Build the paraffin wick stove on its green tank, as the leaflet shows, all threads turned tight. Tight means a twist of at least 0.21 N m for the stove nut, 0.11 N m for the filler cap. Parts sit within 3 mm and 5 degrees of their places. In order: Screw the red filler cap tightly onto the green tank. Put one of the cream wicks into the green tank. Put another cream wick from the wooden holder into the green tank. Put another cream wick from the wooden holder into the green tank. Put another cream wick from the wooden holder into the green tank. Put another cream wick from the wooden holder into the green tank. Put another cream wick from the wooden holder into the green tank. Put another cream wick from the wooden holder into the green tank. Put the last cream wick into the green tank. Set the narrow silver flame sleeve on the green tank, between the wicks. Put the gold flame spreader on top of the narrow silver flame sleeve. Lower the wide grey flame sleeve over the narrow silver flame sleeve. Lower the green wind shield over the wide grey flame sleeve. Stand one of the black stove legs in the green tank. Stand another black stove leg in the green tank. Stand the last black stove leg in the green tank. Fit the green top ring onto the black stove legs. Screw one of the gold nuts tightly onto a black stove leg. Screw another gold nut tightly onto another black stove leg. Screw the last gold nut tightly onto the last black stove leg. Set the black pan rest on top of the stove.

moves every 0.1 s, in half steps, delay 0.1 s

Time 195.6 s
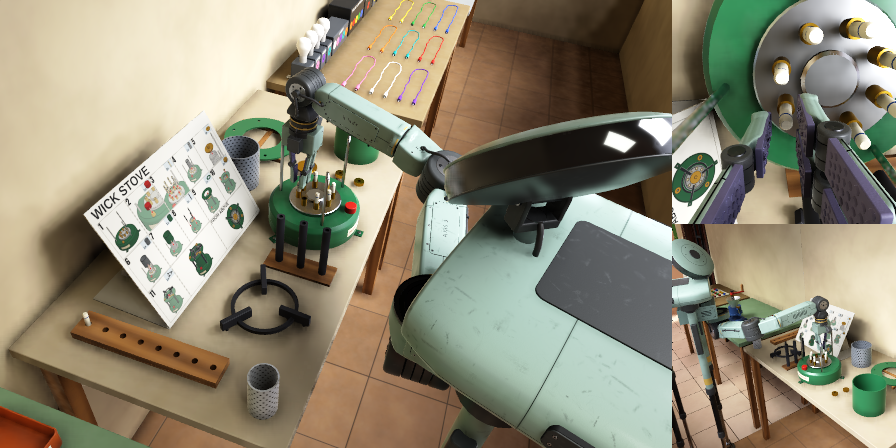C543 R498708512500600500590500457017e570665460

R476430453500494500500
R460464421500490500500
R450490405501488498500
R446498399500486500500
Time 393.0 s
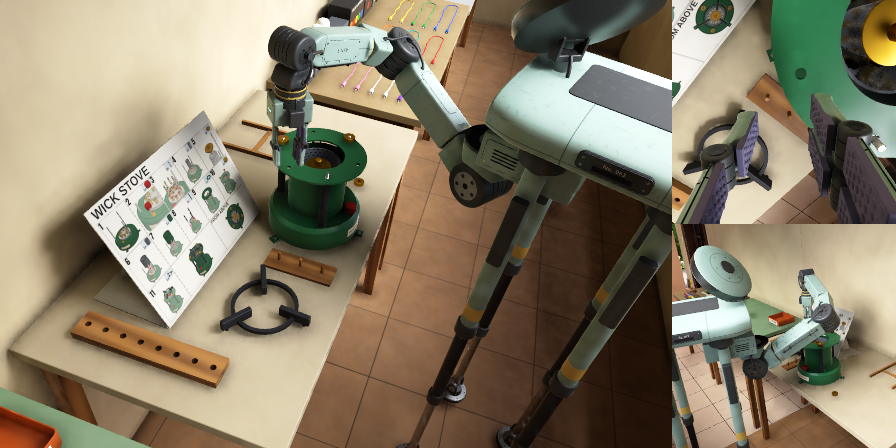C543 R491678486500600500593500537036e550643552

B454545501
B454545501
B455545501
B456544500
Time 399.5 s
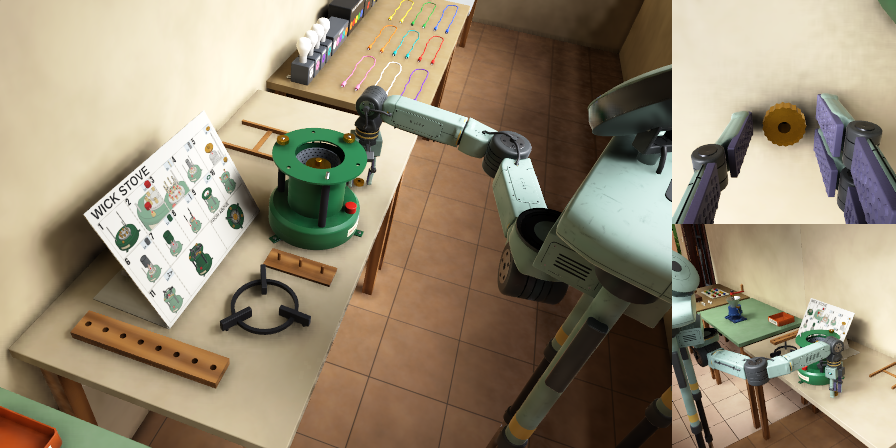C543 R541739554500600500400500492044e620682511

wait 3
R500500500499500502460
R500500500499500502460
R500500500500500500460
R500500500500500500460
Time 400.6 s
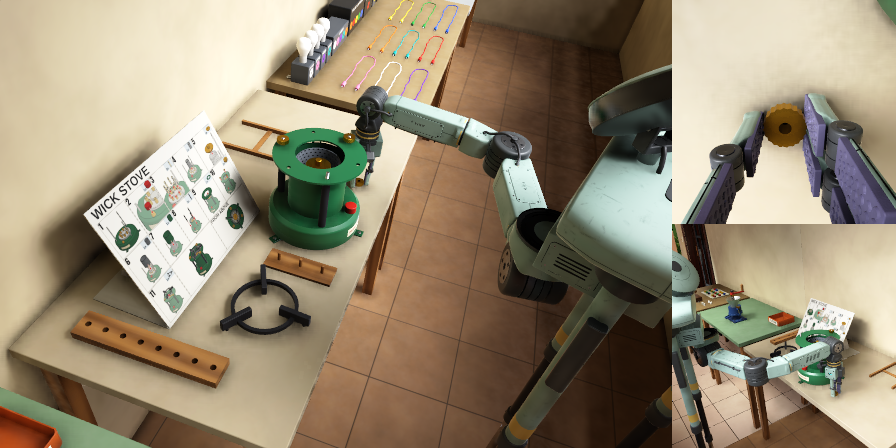C543 R541739554500600500400500492027e621682511

hold
hold
R500484500
R499464497
R495432491502496501500
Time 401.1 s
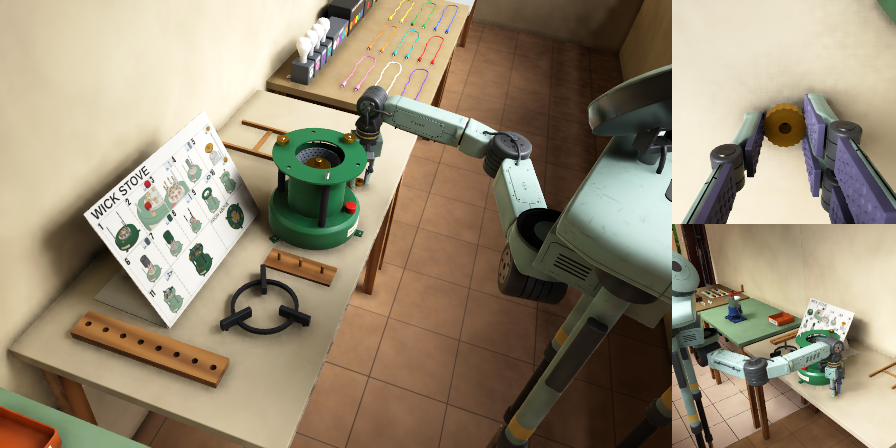C543 R541739554500600500400500492027e621682511

R492410485500492500500
R490394480500488500500
R489390477498486499500
R487388476501486498500
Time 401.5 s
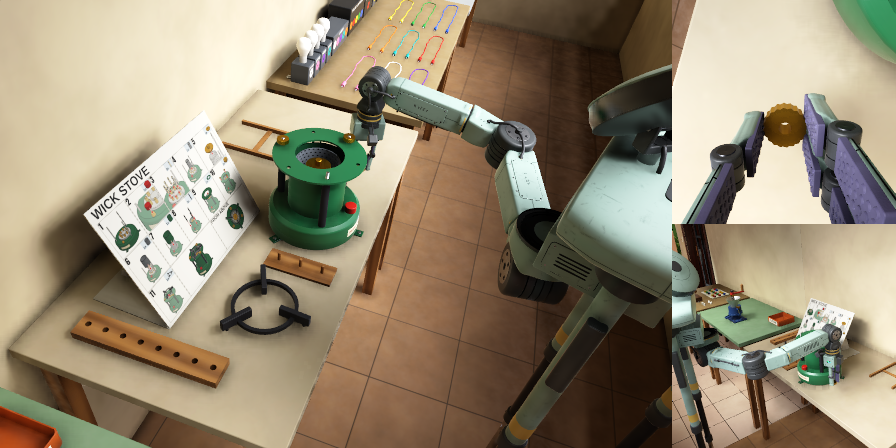C543 R540722551499600500401499488027e620673510

R487390476501486498500
R489392477500486500500
R487392476498486499500
R486394473498484499500
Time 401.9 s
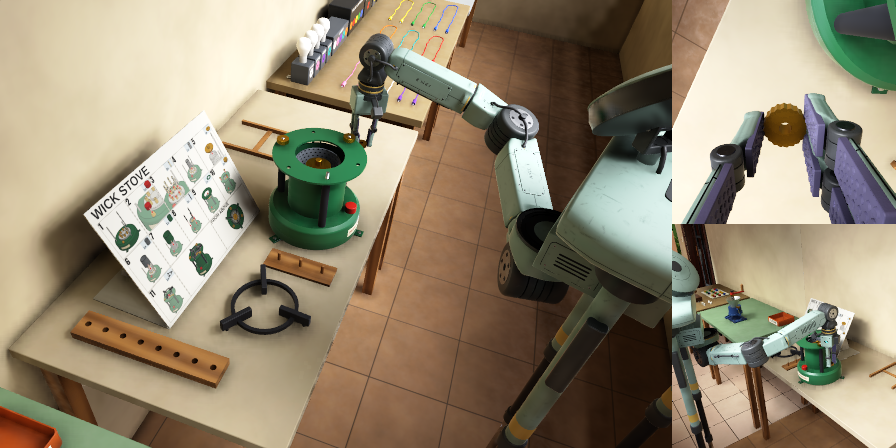C543 R537699546500600501403500477027e616662508

R481400465500480500500
R472420447500468500500
R461444424500456500500
R453472409500446500500
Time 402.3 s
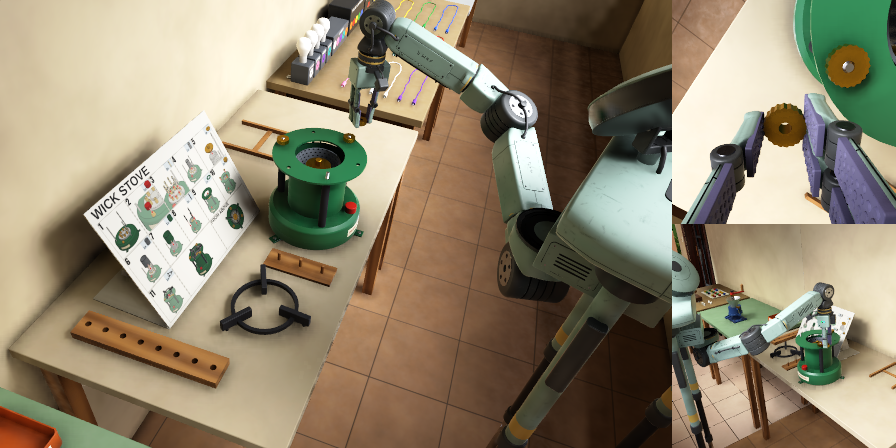C543 R533679539499600500407499463027e610652505

R449490403500444500500
R449500403500442500500
R449502403498442499500
R449500403498442499500
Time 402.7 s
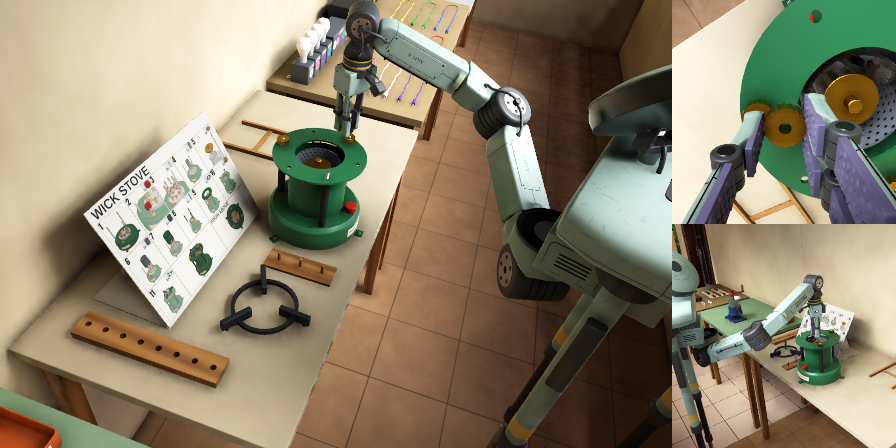C543 R523675519500600501429500430027e605651504

R447500402498442499500
R448502404500444500500
R453508413500448500500
R467516435499462502500
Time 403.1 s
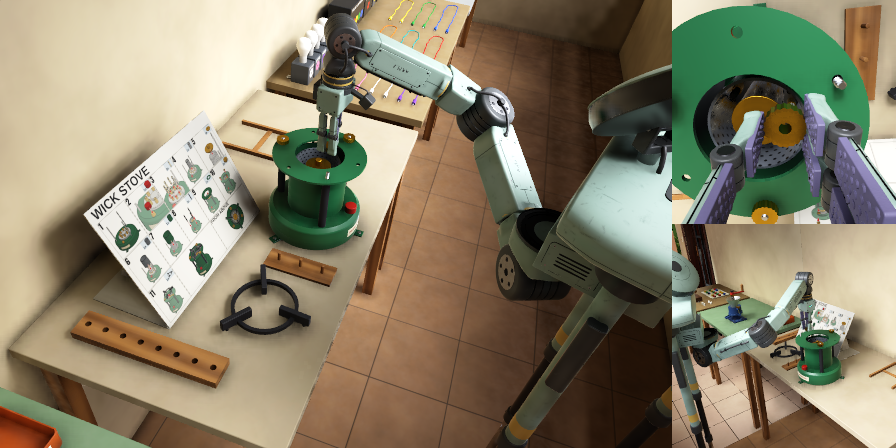C543 R513675500500600501463501407027e595651503

R482522463497478501500
R493516486
hold
R500500500500500500500
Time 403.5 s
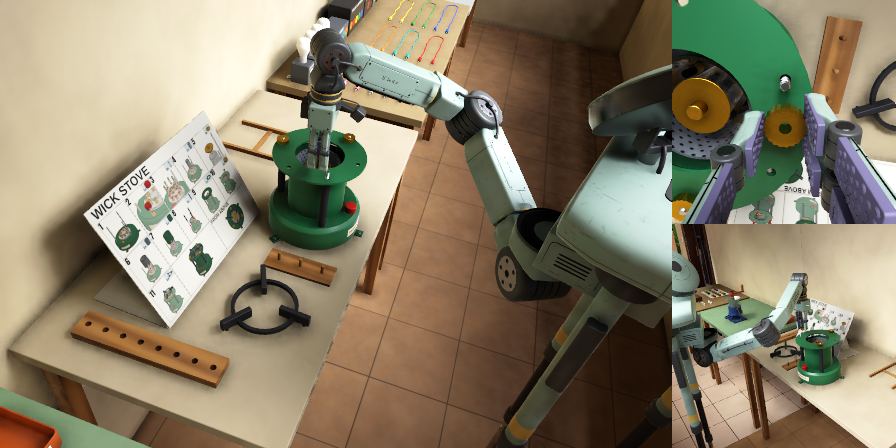C543 R508679490500600500481500402027e590654502

hold
R502500501
R509500500
R517500497
R524500496
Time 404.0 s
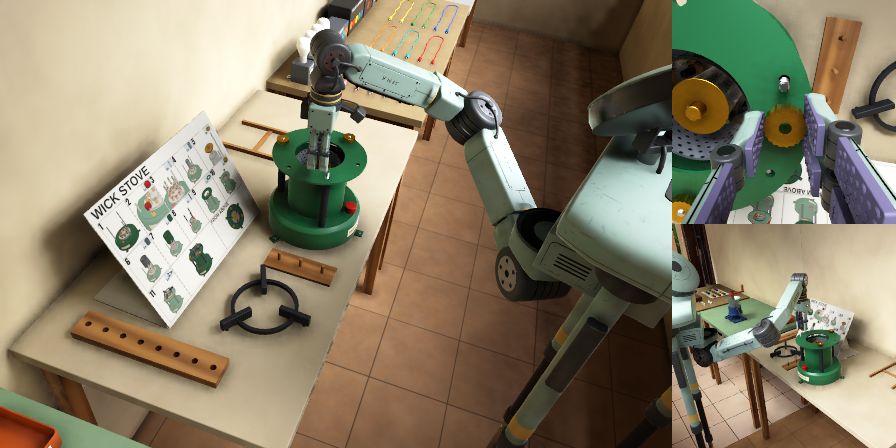C543 R508679490500600500482500402027e591654502

R526502497
R519506498
R509508500
R502506501
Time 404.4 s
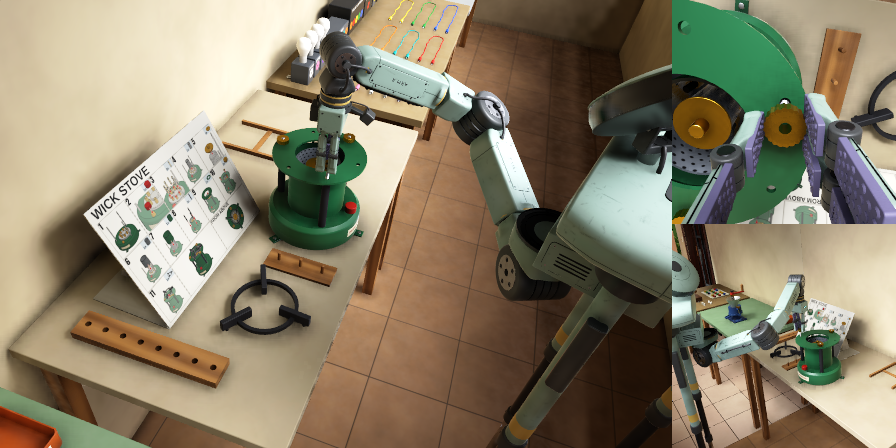C543 R513679489500600500482500402027e595654504

hold
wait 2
R500502500
R501502498
R501504498
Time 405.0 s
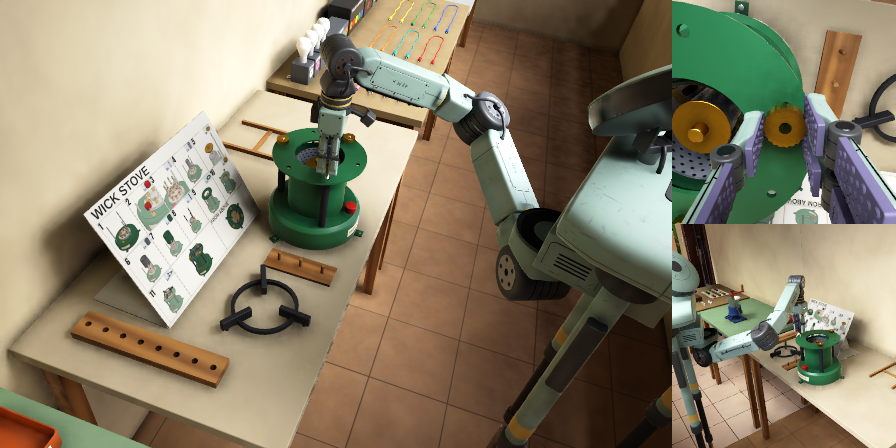C543 R513680489500600500481500402027e595655504

R501506498
R500510500
R500510500
R500510500
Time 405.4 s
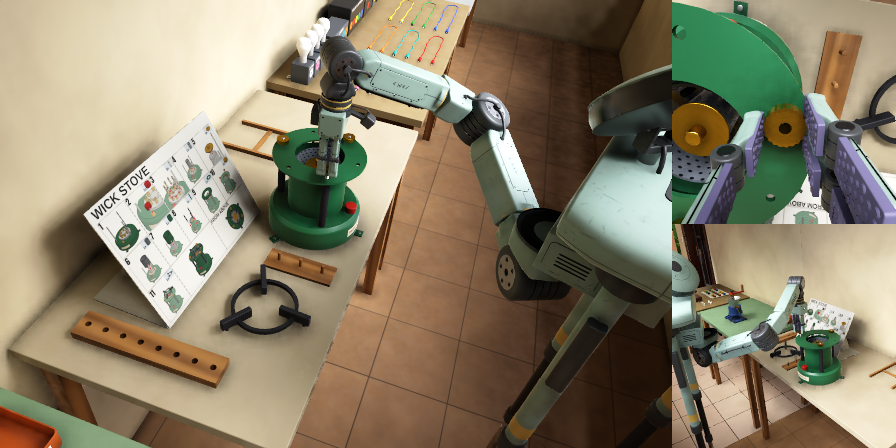C543 R514682489500600500481500402027e596655504

R500510500
R500510500
R500510500
hold
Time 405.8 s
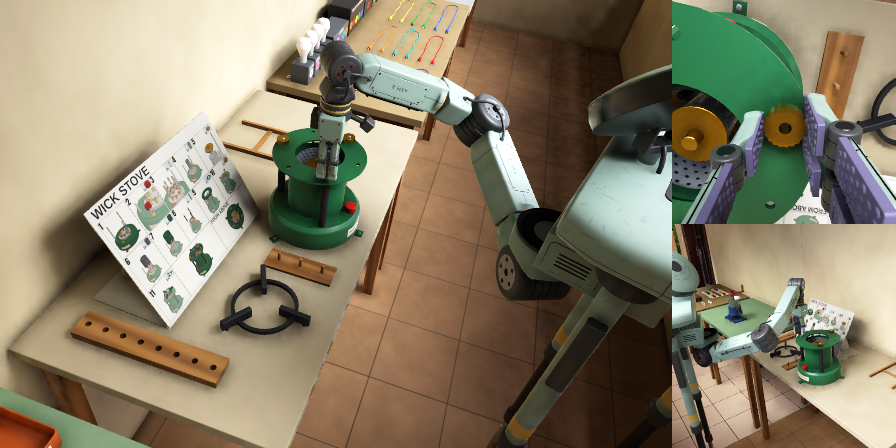C543 R514684489500600500481500402027e596657505

R500504500
hold
hold
R500504500500546500500
R500504500500592500500
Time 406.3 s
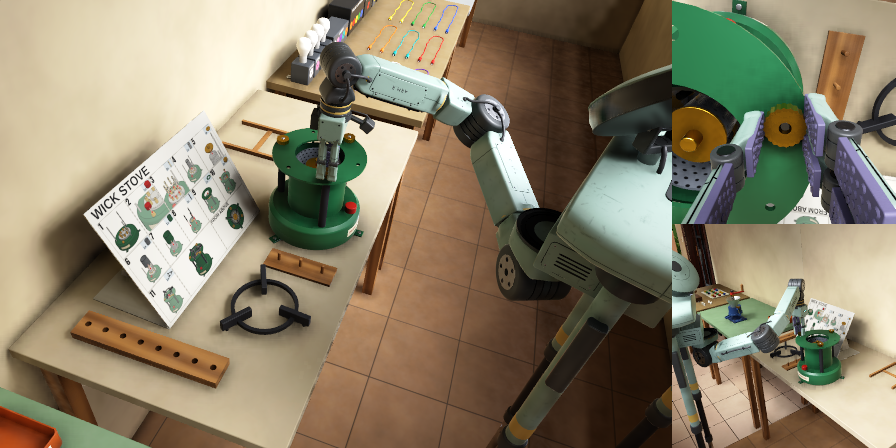C543 R514684489500600500479500402027e596657505

R501504498500614500500
R501504498500616500500
R501504498500618500500e518458484
R501504498500620500500
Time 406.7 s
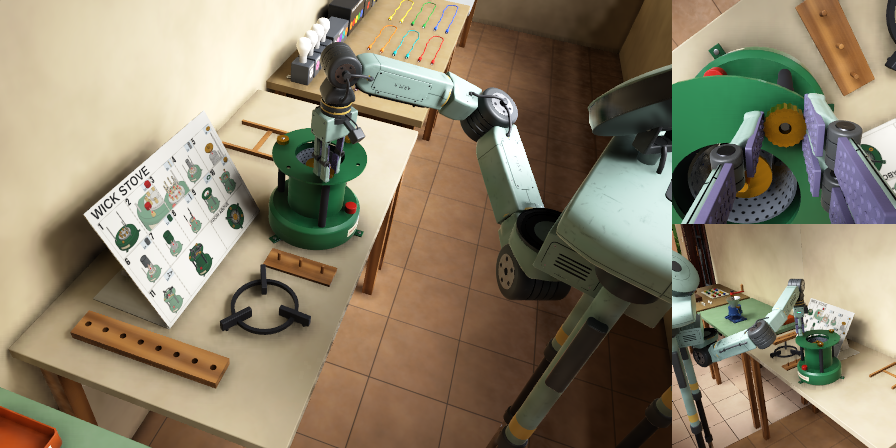C543 R514684489500600500416500446027e598652503

R501504498500618500500
R501504498500620500500e504488495
R501504498500620500500e501496498
R499504497500620500500e499504502
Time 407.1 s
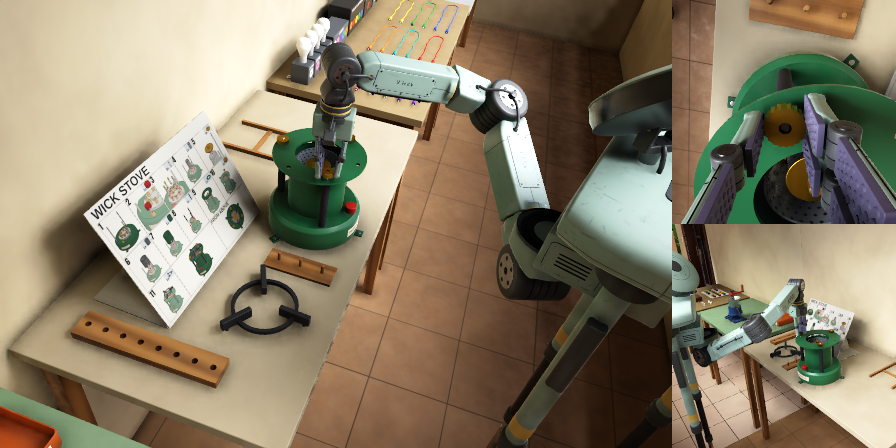C543 R514684489500600500403500525027e601645500

R499504497500620500500e496506503
R498504499500618500500e499504502
R498504499500618500500e499502502
R498504499500622500500e500500500
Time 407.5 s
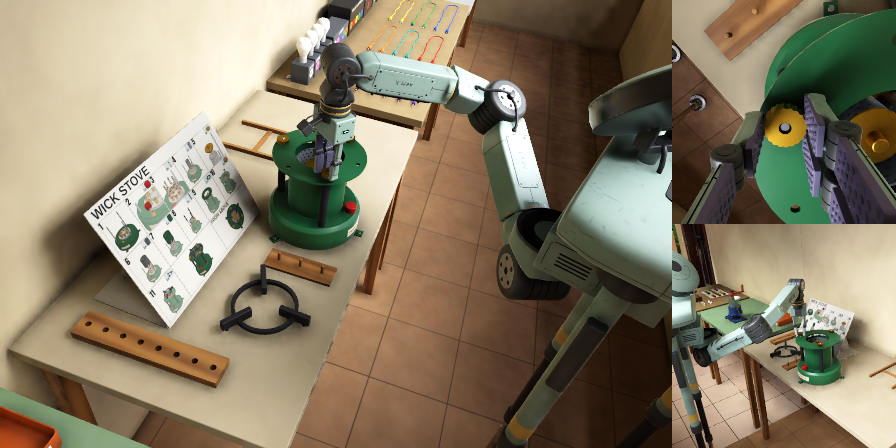C543 R514684489500600500453500588027e600645501

R498504499500620500500e499504502
R498504499500620500500e501498498
R498504499500620500500e500500500
R498504499502620501500e503498499
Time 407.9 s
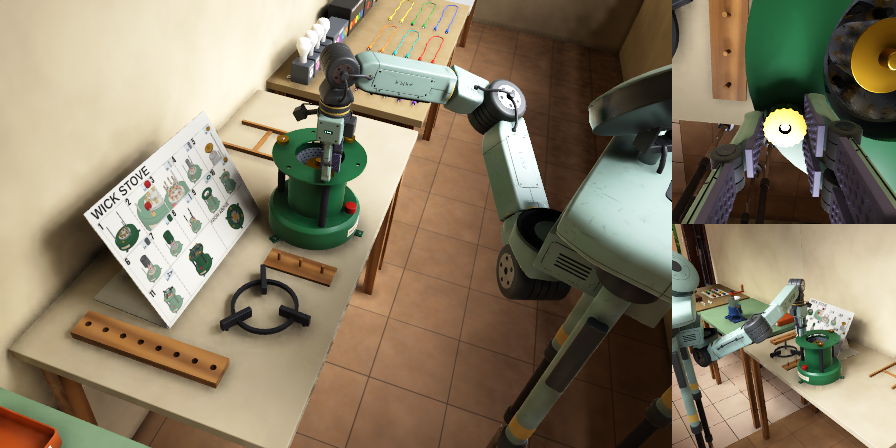C543 R513684489500600500534500594027e600645501

R498504499500618500500e499502502
R500504500500618500500e500500500
R500504500500620500500e500502500
R500504500500620500500e503500499
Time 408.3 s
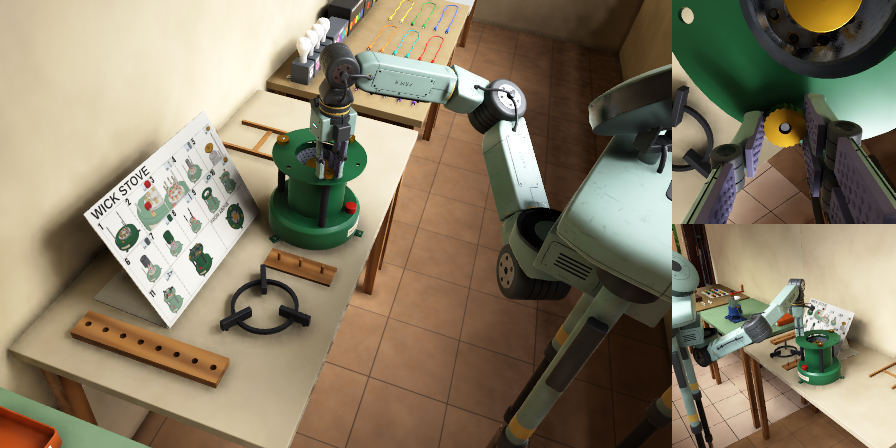C543 R513684489500600500592500539027e600645501

R500504500500620500500e498508504
R500504500500620500500e502500501
R500504500500618500500e502500501
R500504500500614500500e504498500
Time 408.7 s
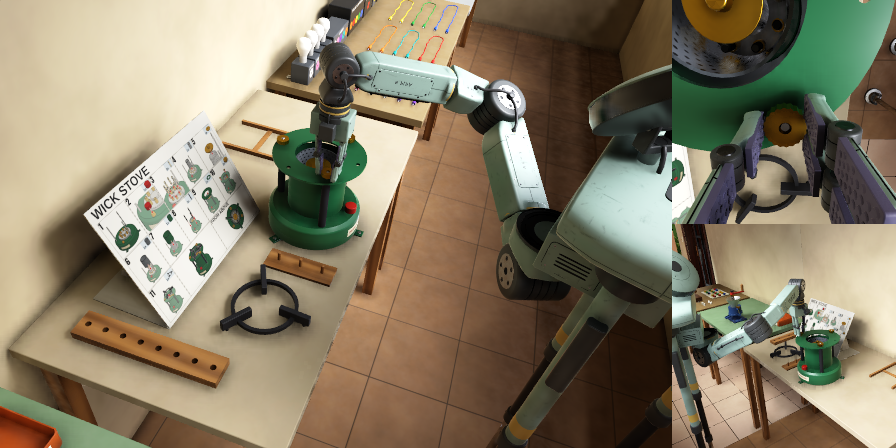C543 R513685489500600500591500458027e600645501

R500504500500592500500
R500504500500564500500
R500504500500534500500
hold
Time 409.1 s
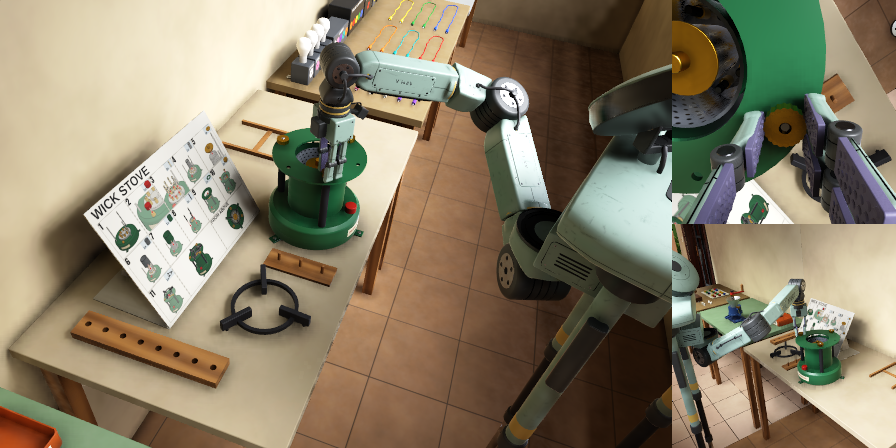C543 R513685489500600500554500416027e601643500

hold
hold
R500500500
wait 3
R500500500500500500510
R500500500500500500509
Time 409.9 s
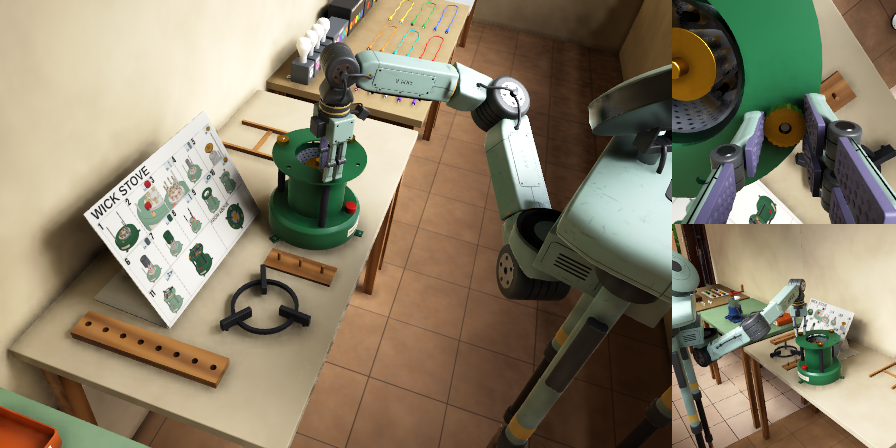C543 R513685489500600500552500415027e601642499

hold
hold
R500502500500482500500
R500502500500440500500
